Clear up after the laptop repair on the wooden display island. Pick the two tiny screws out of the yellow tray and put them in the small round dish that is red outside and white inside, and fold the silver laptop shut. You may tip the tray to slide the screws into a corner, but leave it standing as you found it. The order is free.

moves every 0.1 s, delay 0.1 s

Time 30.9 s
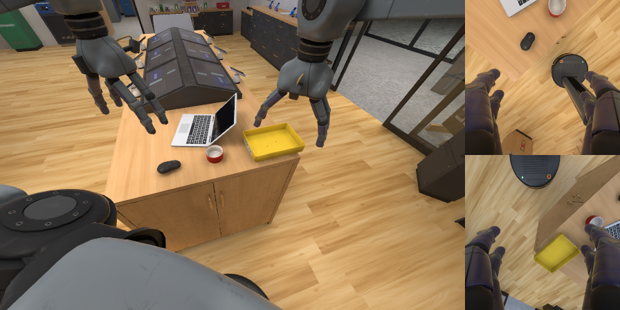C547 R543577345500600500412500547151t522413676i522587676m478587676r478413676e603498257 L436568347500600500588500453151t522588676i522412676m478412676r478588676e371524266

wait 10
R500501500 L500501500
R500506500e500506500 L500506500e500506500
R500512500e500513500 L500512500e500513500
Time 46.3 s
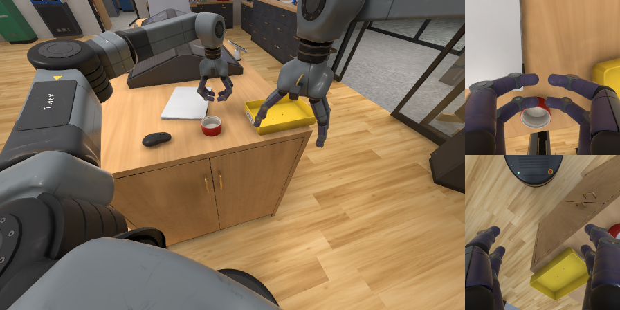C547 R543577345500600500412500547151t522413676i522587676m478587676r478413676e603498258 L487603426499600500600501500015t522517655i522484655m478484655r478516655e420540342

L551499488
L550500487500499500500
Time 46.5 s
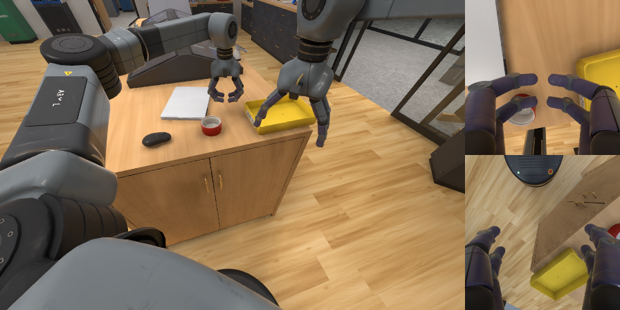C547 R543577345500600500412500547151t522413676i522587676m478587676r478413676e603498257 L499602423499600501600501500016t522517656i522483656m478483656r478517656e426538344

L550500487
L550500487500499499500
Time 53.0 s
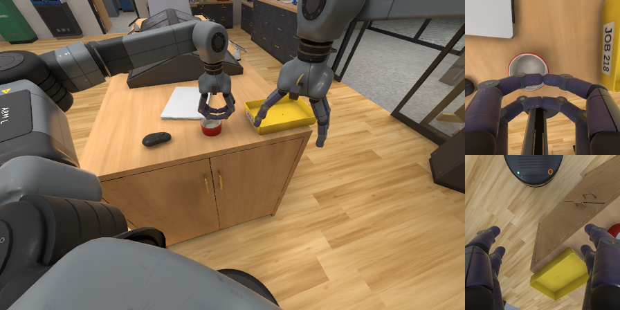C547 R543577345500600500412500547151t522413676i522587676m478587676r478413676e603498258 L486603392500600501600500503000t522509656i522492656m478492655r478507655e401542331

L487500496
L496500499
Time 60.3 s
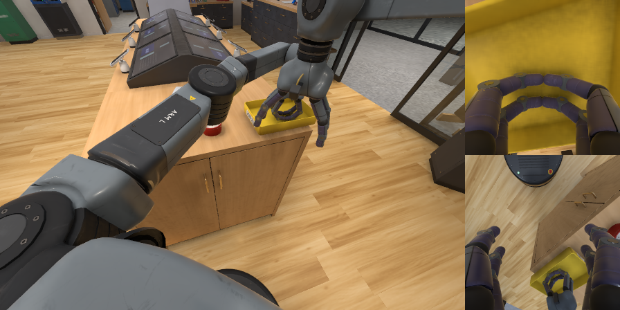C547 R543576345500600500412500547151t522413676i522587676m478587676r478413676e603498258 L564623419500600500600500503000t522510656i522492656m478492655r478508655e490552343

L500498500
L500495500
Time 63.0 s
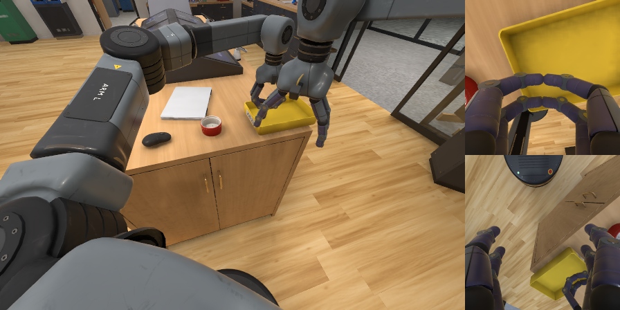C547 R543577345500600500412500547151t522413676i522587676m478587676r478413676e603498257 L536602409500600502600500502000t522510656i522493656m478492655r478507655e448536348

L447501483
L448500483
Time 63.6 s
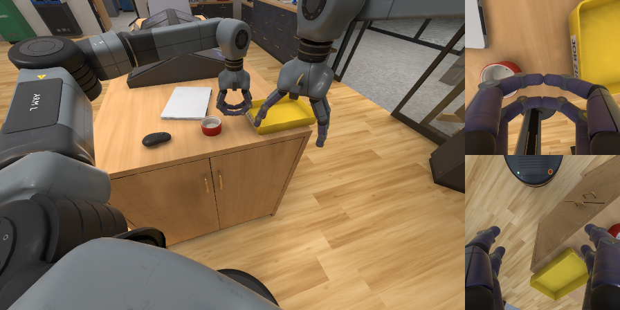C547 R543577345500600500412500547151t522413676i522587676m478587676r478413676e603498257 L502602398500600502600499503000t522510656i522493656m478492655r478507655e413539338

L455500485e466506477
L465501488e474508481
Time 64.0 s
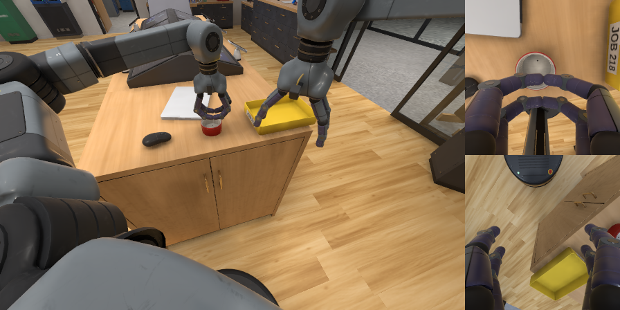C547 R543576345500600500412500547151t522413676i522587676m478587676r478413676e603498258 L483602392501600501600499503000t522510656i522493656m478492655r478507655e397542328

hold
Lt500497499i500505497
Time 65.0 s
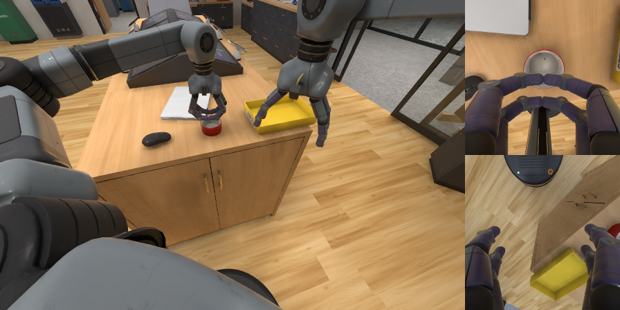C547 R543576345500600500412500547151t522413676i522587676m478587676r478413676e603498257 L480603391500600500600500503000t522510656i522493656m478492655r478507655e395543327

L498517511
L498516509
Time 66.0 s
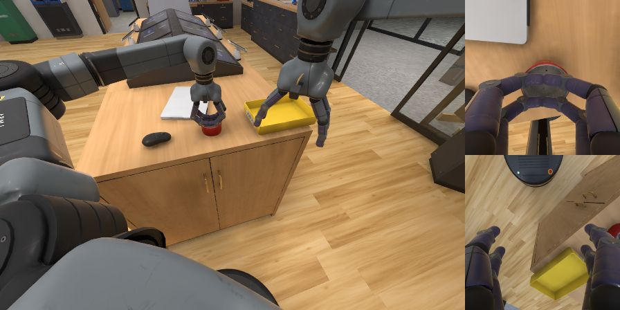C547 R543576345500600500412500547151t522413676i522587676m478587676r478413676e603498257 L479612395500600500600500503000t522508656i522494656m478493656r478508656e397545328

hold
L501500500t500498499i500503499m500503499r500497499
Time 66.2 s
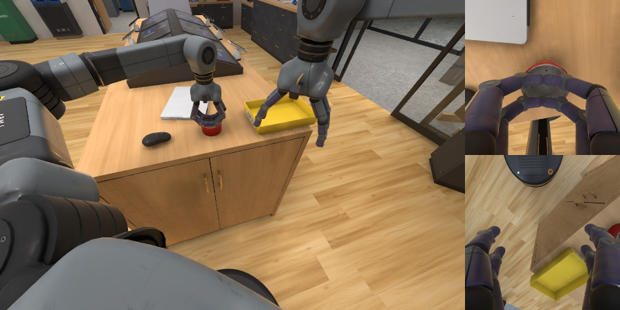C547 R543576345500600500412500547151t522413676i522587676m478587676r478413676e603498257 L479612395500600500600500503000t522508656i522494656m478493656r478508656e397545328

Lt500499499i500502499m500502499r500498499
hold
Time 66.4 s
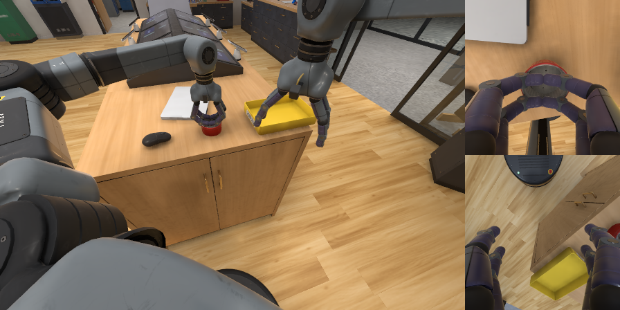C547 R543576345500600500412500547151t522413676i522587676m478587676r478413676e603498257 L479612395500600500600500503000t522509656i522493656m478492656r478508656e397545328

hold
Lt500500499i500501499m500501499r500499499
Lt500504499i500496499m500496499r500504499
Lt500508500i500490500m500491500r500508500
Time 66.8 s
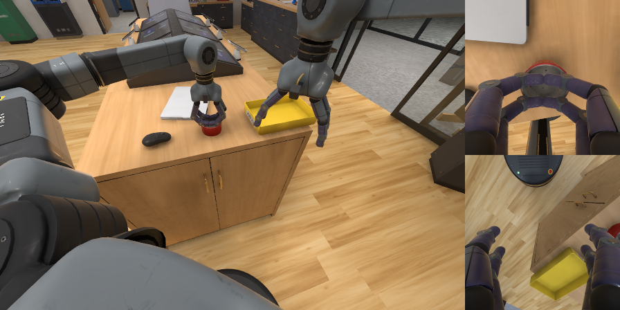C547 R543576345500600500412500547151t522413676i522587676m478587676r478413676e603498257 L479612395500600500600500503000t522510656i522493656m478492656r478508656e397545328

Lt500508500i500489500m500490500r500509500
Li500492501m500493501
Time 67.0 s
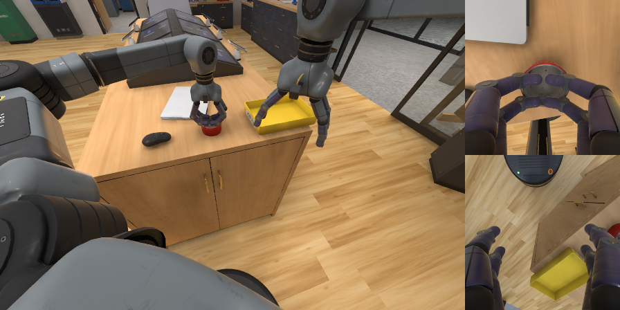C547 R543576345500600500412500547151t522413676i522587676m478587676r478413676e603498257 L479612395500600500600500503008t522515656i522488655m478487655r478513655e397545328

Lt500502500
Lt500499500
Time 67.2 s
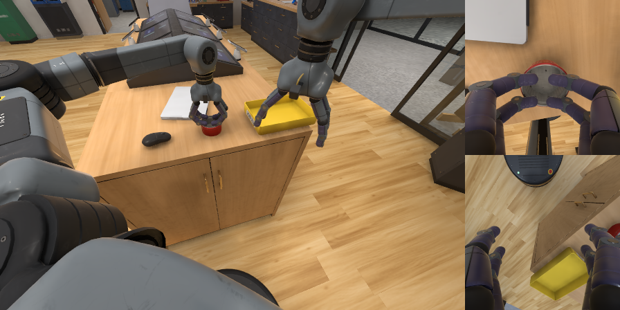C547 R543576345500600500412500547151t522413676i522587676m478587676r478413676e603498257 L479612395500600500600500503016t522518656i522483656m478483656r478517656e397545328

Lt500499500
L500492500
L500478500
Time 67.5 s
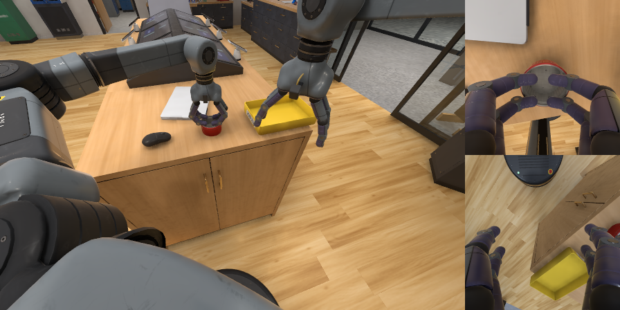C547 R543576345500600500412500547151t522413676i522587676m478587676r478413676e603498257 L479612395500600500600500503016t522517656i522482656m478482656r478518656e397545328

L501465497
L501457492
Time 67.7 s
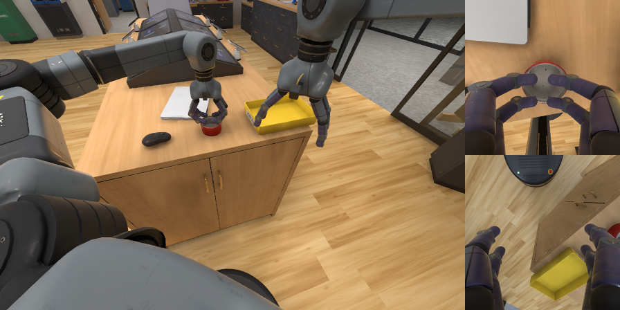C547 R543576345500600500412500547151t522413676i522587676m478587676r478413676e603498257 L479608395500600500600500503016t522517656i522482656m478482656r478518656e397544328

L501453488e500489498
L502452485e501486498
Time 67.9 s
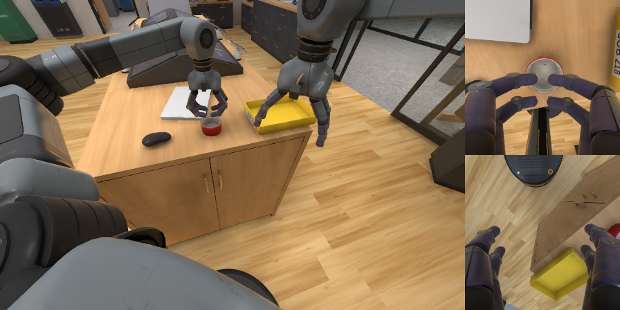C547 R543576345500600500412500547151t522413676i522587676m478587676r478413676e603498257 L479599394500600501600500503016t522517656i522482656m478482656r478518656e397543328

L503458486
L502468489
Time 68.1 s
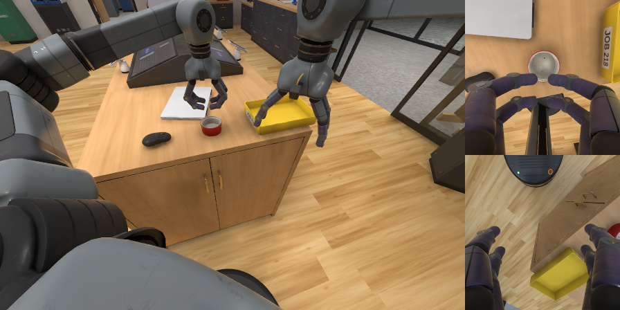C547 R543576345500600500412500547151t522413676i522587676m478587676r478413676e603498257 L480588391500600501600500503016t522517656i522482656m478482656r478518656e396540327

L501480493
L501492497
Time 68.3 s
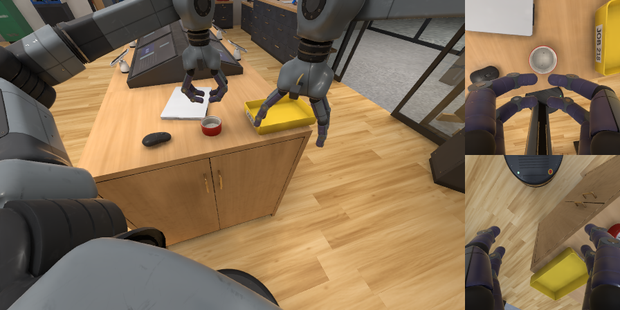C547 R543576345500600500412500547151t522413676i522587676m478587676r478413676e603498258 L480581388500600501600500503016t522517656i522482656m478482656r478518656e396538327

hold
L500500500
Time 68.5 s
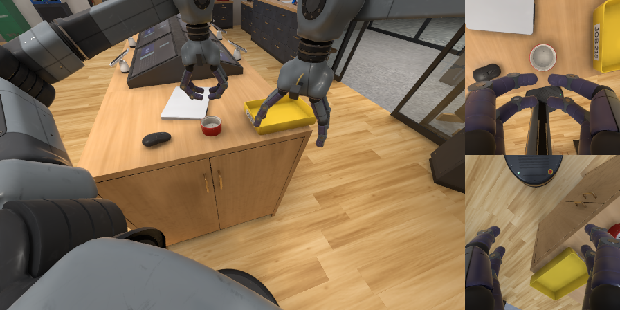C547 R543576345500600500412500547151t522413676i522587676m478587676r478413676e603498257 L480578387500600501600500503016t522517656i522482656m478482656r478518656e397538327

hold
hold
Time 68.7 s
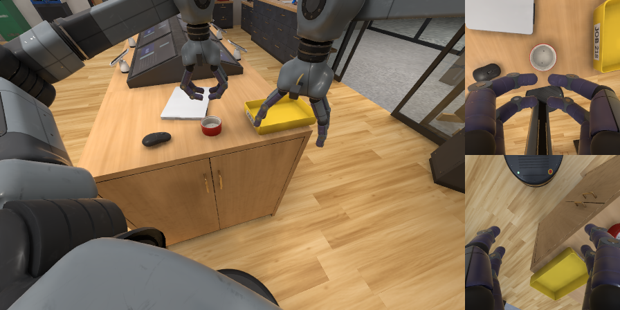C547 R543576345500600500412500547151t522413676i522587676m478587676r478413676e603498257 L480578387500600500600500503016t522517656i522482656m478482656r478518656e397538327

hold
hold
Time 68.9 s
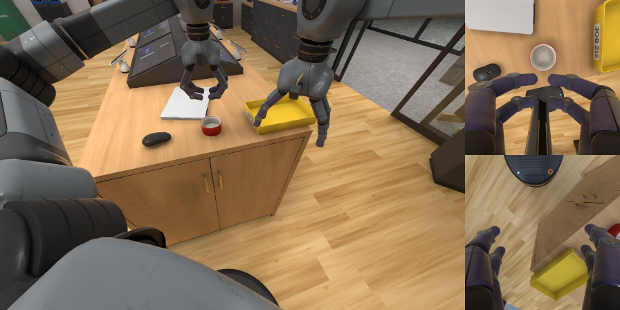C547 R543576345500600500412500547151t522413676i522587676m478587676r478413676e603498257 L480578387500600500600500503016t522517656i522482656m478482656r478518656e397538327

hold
hold
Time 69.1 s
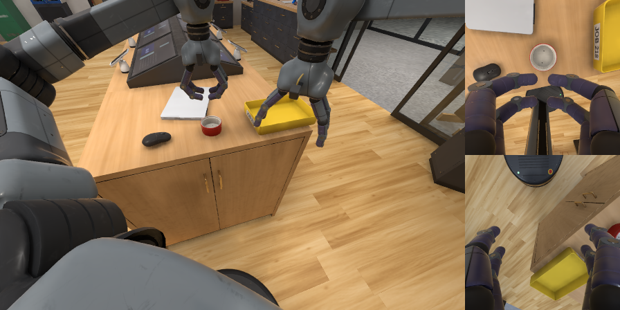C547 R543576345500600500412500547151t522413676i522587676m478587676r478413676e603498257 L480578387500600500600500503016t522517656i522482656m478482656r478518656e397538327

hold
hold
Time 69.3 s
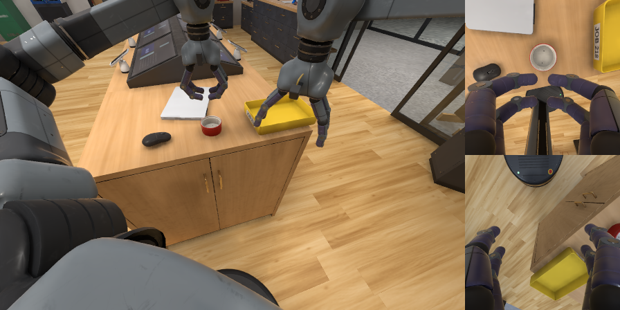C547 R543576345500600500412500547151t522413676i522587676m478587676r478413676e603498257 L480578387500600500600500503016t522517656i522482656m478482656r478518656e397538327

done
